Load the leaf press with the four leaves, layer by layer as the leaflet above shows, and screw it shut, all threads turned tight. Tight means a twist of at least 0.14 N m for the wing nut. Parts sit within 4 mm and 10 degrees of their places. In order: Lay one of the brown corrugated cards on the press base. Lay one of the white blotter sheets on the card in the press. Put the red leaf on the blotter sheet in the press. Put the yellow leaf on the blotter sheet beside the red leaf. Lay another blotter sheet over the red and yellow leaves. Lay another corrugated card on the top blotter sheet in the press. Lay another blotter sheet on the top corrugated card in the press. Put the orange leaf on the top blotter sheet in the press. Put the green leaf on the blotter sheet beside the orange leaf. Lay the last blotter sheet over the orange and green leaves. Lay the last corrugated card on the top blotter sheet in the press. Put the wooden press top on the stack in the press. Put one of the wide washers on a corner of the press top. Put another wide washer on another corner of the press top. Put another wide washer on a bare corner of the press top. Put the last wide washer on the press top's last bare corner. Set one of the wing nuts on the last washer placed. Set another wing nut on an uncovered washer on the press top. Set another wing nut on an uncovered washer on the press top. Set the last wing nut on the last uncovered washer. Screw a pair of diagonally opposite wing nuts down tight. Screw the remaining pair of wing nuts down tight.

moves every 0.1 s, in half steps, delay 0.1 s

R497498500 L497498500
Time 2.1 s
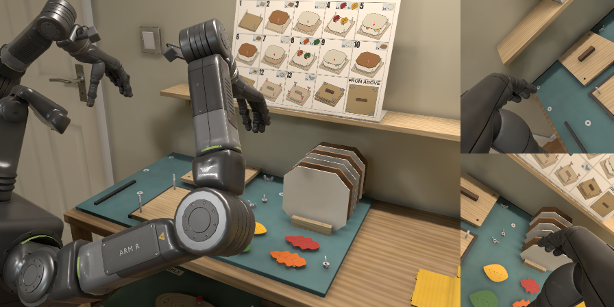C522 R504570454500600500561500579096t515488623i521606624m504606625r487607622l472604602e495579382 L424565509499600500439499421096t515512623i521394624m504394625r487393622l472396602e347556519

E497490
E490465
E480432
R497496498 E472402
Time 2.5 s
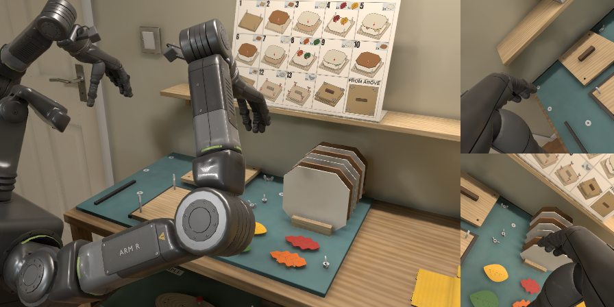C522 R504570454500600500561500579096t515488623i521606624m504606625r487607622l472604602e495579382 L424565509499600500439499421096t515512623i521394624m504394625r487393622l472396602e347556519

E467386
L497498498 E468389
E474410
E484444
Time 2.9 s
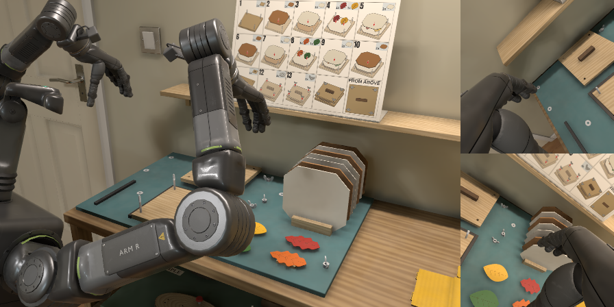C522 R504570454500600500561500579096t515488623i521606624m504606625r487607622l472604602e495579382 L424565509499600500439499421096t515512623i521394624m504394625r487393622l472396602e348556519

hold
hold
hold
hold
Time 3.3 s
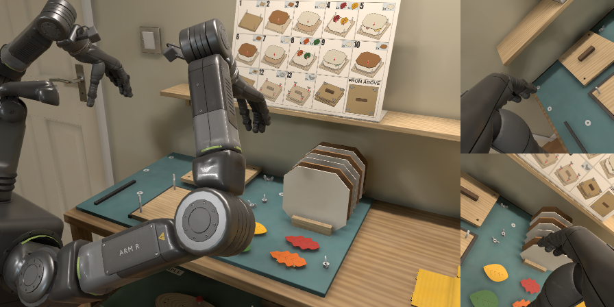C522 R504570454500600500561500579096t515488623i521606624m504606625r487607622l472604602e495579382 L424565509499600500439499421096t515512623i521394624m504394625r487393622l472396602e348556519

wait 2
B500499500
B500494502
B500484505
B499472508
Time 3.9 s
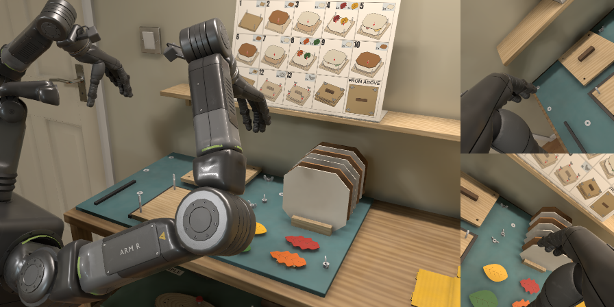C522 R505570454500600499560500580096t515488623i521606624m504606625r487607622l472604602e498579381 L425565508500600499440499420096t515512623i521394624m504394625r487393622l472396602e349556517

B499461511
B499452513
B499445515
B499441517
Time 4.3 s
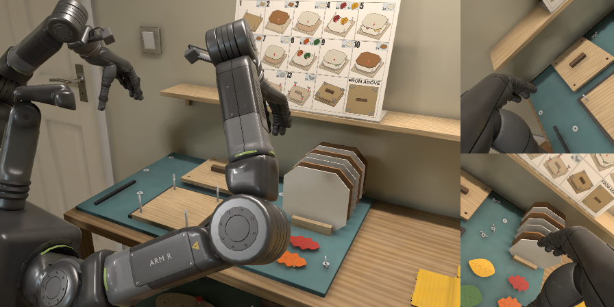C522 R519570447500600500557500582096t515488623i521606624m504606625r487607622l472604602e513579374 L437565498499600500443499418096t515512623i521394624m504394625r487393622l472396602e360556505

B500438518
B500437518
B499438517
B499442516
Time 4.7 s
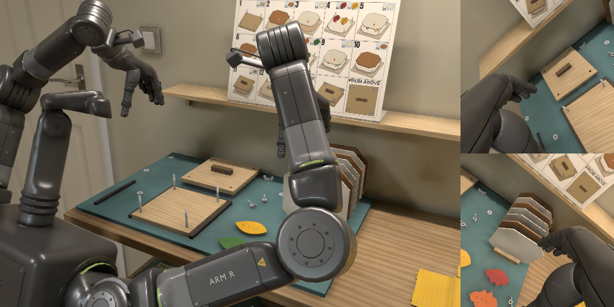C522 R538570439500600500553501585096t515488623i521606624m504606625r487607622l472604602e536579367 L454565486499600500447499415096t515512623i521394624m504394625r487393622l472396602e376556489

B499447515
B500455513
B500464510
B500474507
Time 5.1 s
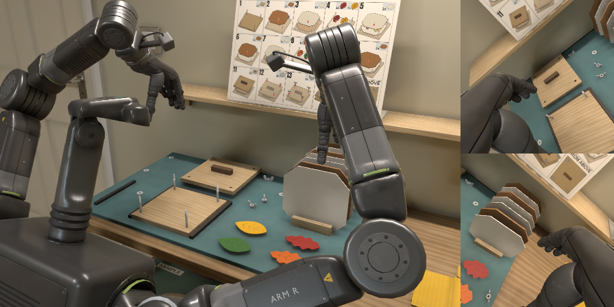C522 R552570434500600500550500587096t515488623i521606624m504606625r487607622l472604602e553579362 L466565477499600500450499413096t515512623i521394624m504394625r487393622l472396602e388556477

B499486504
hold
hold
hold
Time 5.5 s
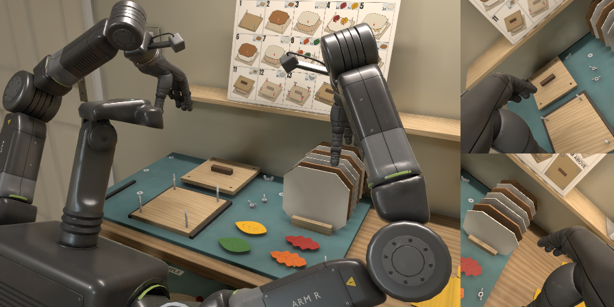C522 R554570433500600500549500587096t515488623i521606624m504606625r487607622l472604602e556578361 L468565476499600500451499413096t515512623i521394624m504394625r487393622l472396602e390556475

hold
hold
hold
hold
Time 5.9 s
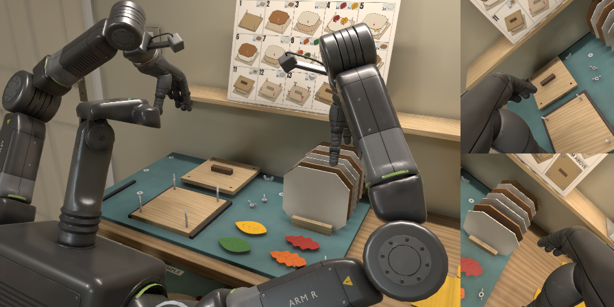C522 R554570433500600500549500587096t515488623i521606624m504606625r487607622l472604602e556579360 L468565476499600500451499413096t515512623i521394624m504394625r487393622l472396602e391556475

hold
hold
hold
E501502
E514517
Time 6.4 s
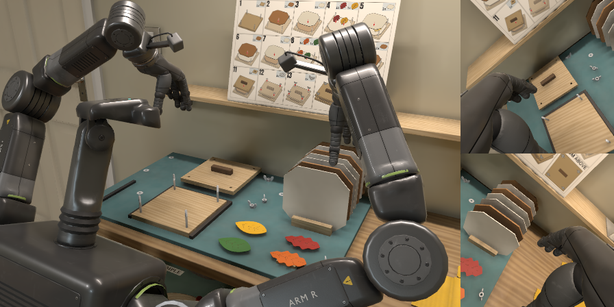C522 R554570433500600500549500587096t515488623i521606624m504606625r487607622l472604602e556579360 L468565476499600500451499413096t515512623i521394624m504394625r487393622l472396602e391556475

E539545
E567578
E588602
E592608
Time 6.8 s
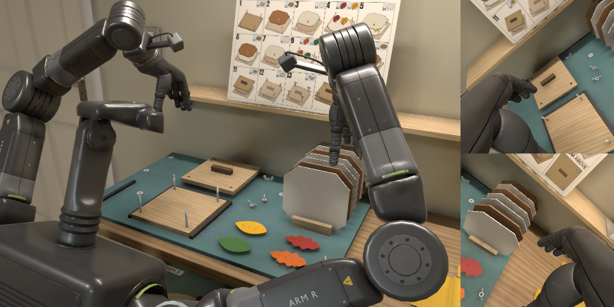C522 R554570433500600500549500587096t515488623i521606624m504606625r487607622l472604602e556579360 L468565476499600500451499413096t515512623i521394624m504394625r487393622l472396602e391556475

E579592
E551560
hold
hold
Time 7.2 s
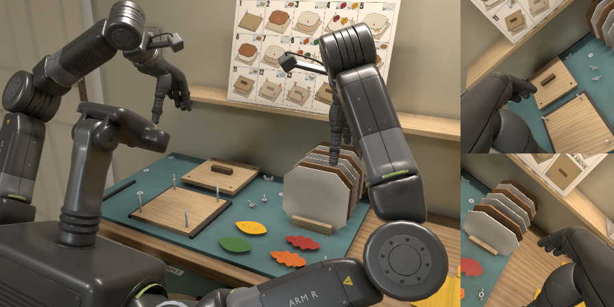C522 R554570433500600500549500587096t515488623i521606624m504606625r487607622l472604602e556579360 L468565476499600500451499413096t515512623i521394624m504394625r487393622l472396602e391556475

hold
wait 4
Lr500502500
Li501500500m501500500r500520501l501508504
Li502500500r501551487l503537506
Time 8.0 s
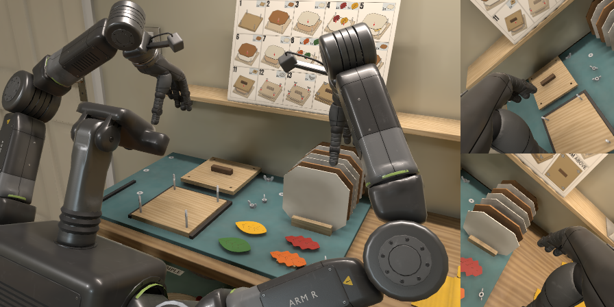C522 R554570433500600500549500587096t515488623i521606624m504606625r487607622l472604602e556579360 L468565476499600500451499413096t515512623i521394624m504394625r488395622l472396602e391556475

Li502500500m502500500r502561457l507560486
Lr502539448l506551460
Lr502513465l507523456
Lr501501488l501504475
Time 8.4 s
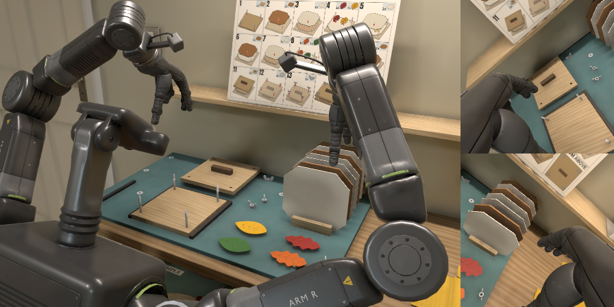C522 R554570433500600500549500587096t515488623i521606624m504606625r487607622l472604602e556579360 L468565476499600500451499413096t515512623i523394624m506394625r490460575l480461578e391556475

Lr500500498
Lr500500498
Rr500499500 Lr500500498l500500498
Ri501500500m501500500r500480501l501492504 Lr500500498
Ri502500500m502500500r501448487l503463506 Lr500500498l500500498
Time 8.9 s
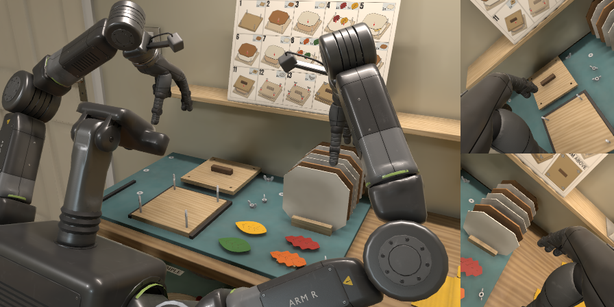C522 R554570433500600500549500587096t515488623i521606624m504606625r487605622l472604602e556579360 L468565476499600500451499413096t515512623i523394624m506394625r490460568l479462562e391556475

Ri502500500r502439457l507440486
Rr502461448l506449460 Lr500499499
Rr502488463l506477456 Ll500499499
Rr501499489l501497473
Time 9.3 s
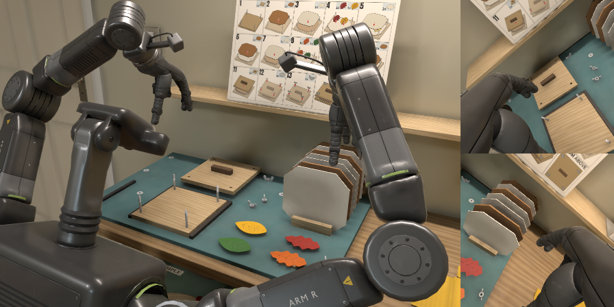C522 R554570433500600500549500587096t515488623i523605624m506606625r490540575l480539578e556579360 L468565476499600500451499413096t515512623i523394624m506394625r490460566l479462560e391556475

Rr500500498l500500490
R496498500501500502500t500502501i500494501m500497500r500500497l500500496 Lt500497501i500506501m500503500
R492502507510502517500t500508501i500489501m500492500 L499504503495498496500t500492501i500511501m500508500
R489508518521504534500t500511501i500486500m500488500 L505512509491498492500t500488501i501514500m500512500
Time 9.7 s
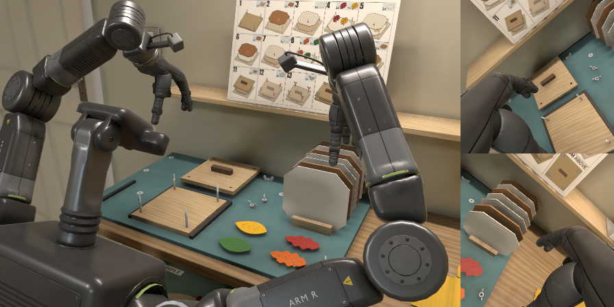C522 R554570433498600501549500587096t515489623i523601625m506604625r490540568l479539560e556580360 L468565476500600499451499413096t515511624i523399625m506396625r490460566l479461560e390556475

R488514527532508558500t500513501i501488500m500488500 L512524516483496486500t500488500i501512500m500512500
R487512530539512574500t500512500i501495500m500488500 L517532522476494481500t500489500i500512500m500512500
R489500525541516585500t500507500i500499500m500499500 L522538527471492477500t500488500i500513500m500512500
R489484518540516588500t500510500i499493500m500496500r500501499l500500499 L522542527469492474500t500486500i500512500m500512500
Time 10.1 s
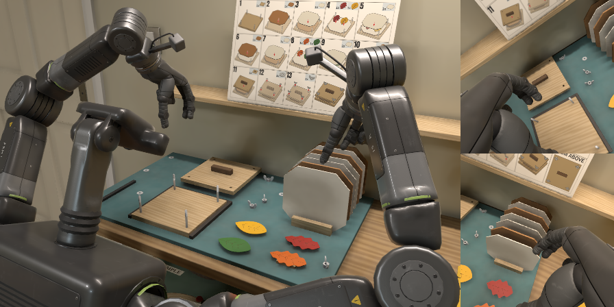C522 R550573440457587525554503584068t515505625i524588625m506589625r490540566l479539560e561592355 L472571479511598486454492412066t515495624i524416625m506412625r490460566l479461560e389563482

R492470509537516590500t500502500i500497500l501500500 L520544528469492474500t500488500i500512500m500512500
R496460500532516590500t500501500i500498500m500495500l501500500 L521542529469492474500t500490500i500512500m500512500
R500448491530514593500t500508500i500496500m500496500 L523544528469492474500t500491500i500512500m500512500e480552534
R503444485529512592500t499500500i501500500m501498500r500500501 L523544528467492475500t500490500i500505500m500512500
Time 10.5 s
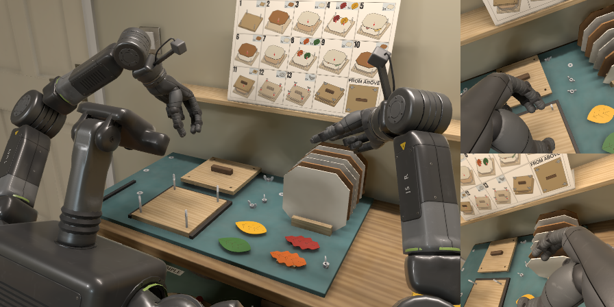C522 R548564442420536549557519580061t515509625i524584625m506586625r490541566l479539559e562603345 L478580485530589466457481412035t515480624i524432625m506428625r490460566l479461560e384574490

R505438476525508594500t500498500i500501500 L522546527467492475500t500490500i500505500m500507500
R508436473523504595500 L523546528469492474500t500491500m500505500
R507434468522500596500 L523546528469492474500t500496500i500503500m500504500
R507438464518496593500 L524544526470492475500t500500499m500501500
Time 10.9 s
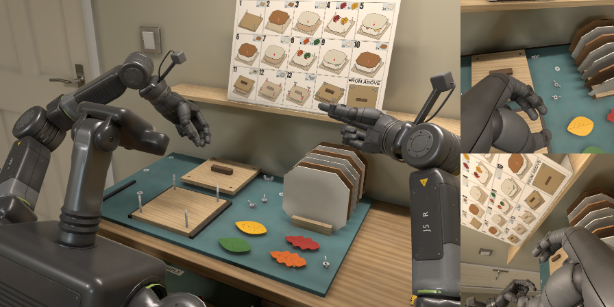C522 R550549438421469554541539582060t515510625i524584625m507584625r490541566l479539559e559610336 L484589490547572449457468415016t515469625i524439626m506438626r490460566l479461560e380587497

R506442462516490594500 L526544522473492476500t500495499i499504499m500503499r500500499l500500499
R504446463515486595500 L534542520480494477500t500498500i500501500m500501500r500501500l500501500
R500456468512480594500 L550536511493496479500t500497499i500501499m500502499r499500500
R497466470511476593500 L564530500505498481500t500501500i500498500m500499500r500500501e533518506
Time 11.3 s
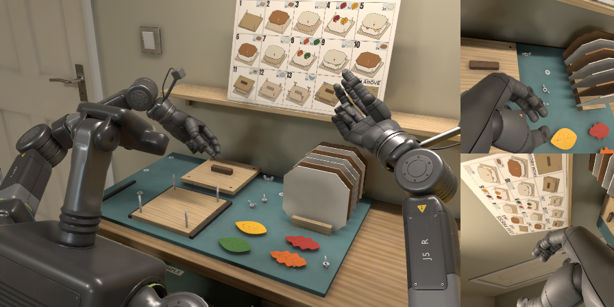C522 R553536430457420543503546589060t515509625i524584625m507584625r490541566l479539559e556614328 L492598494560554441455462419010t515466624i524441625m506440625r490460566l479461559e380599500

R496478477507472590500 L576526492516498484500
R493486483504470592500 L580522487523500485500l500499500
R488498495499468592500 L583522488526500485500
R484510504497466589500 L581522489526498485500
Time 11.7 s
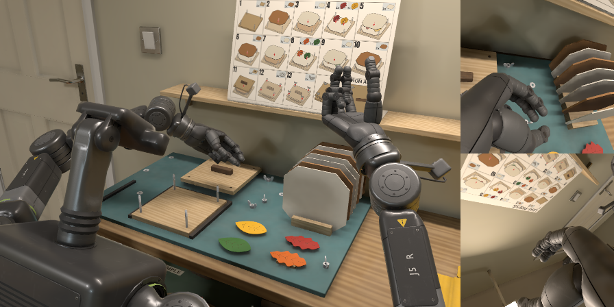C522 R554532425510407536459529586060t515509625i524584625m507584625r490541566l479539559e554615324 L509604493566553447451477416012t515466624i523440625m506439625r490460566l478461560e391600500

R482522513495466590500 L578520488524498486500
R481532515494468591500 L574520488523500487500e558506493
R478544522489470591500 L553514493516500488500
R479556528484470589500 L532506496511498491500
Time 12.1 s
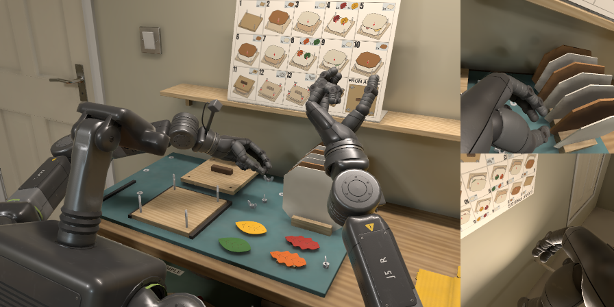C522 R553539429555432548431495572060t515509625i524584625m507584625r490541566l479539559e555615325 L525609491571555456450496413012t515467624i523440625m506439625r490460566l478461560e402601499

R476566532482474590500 L513502499
R480568530482480586500 L503498498
R486544520487490555500
hold
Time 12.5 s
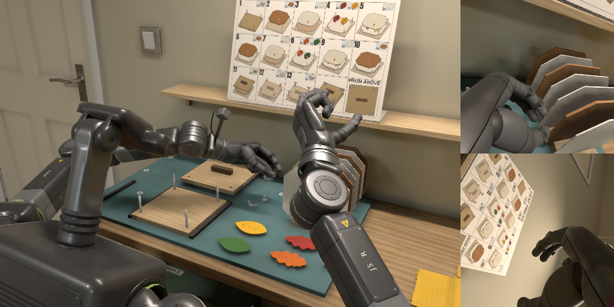C522 R550555436574480564434459563060t515509625i524584625m507584625r490541566l479539559e556613328 L528610491573554459451500413012t515467624i523440625m506439625r490460566l478461560e404602499

hold
R496496497
L497498499
R497496499500500500500
L496498500
L496496500
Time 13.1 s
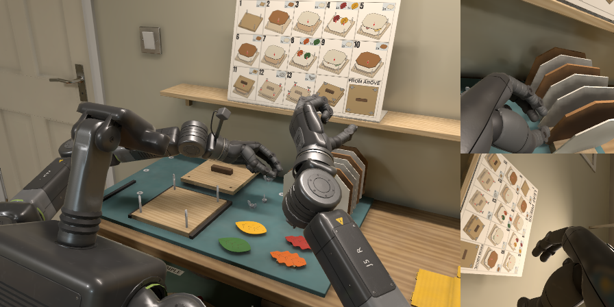C522 R550556436574484565435458564060t515509625i524584625m507584625r490541566l479539559e557613329 L528610491573554459451500413012t515467624i523440625m506439625r490460566l478461560e404602499

hold
hold
hold
R490534510488496536500 L502500495
R482570521478494575500 L508502491
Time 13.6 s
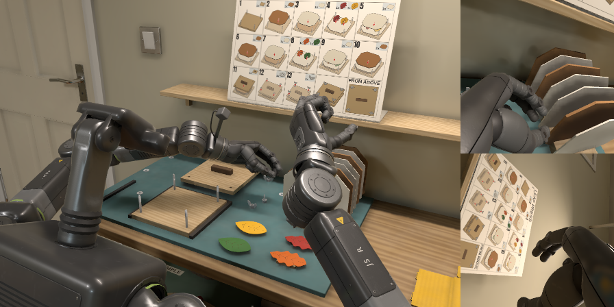C522 R550556436575485565436457564060t515509625i524584625m507584625r490541566l479539559e557612329 L528609491573554459451500413012t515467624i523440625m506439625r490460566l478461560e404602499

R477588524471498592500e511474535 L516506488
R479586519469504591500e512468537 L523508487
R478582510466512590500e512464542 L525506484
R476582502463518590500 L525506484
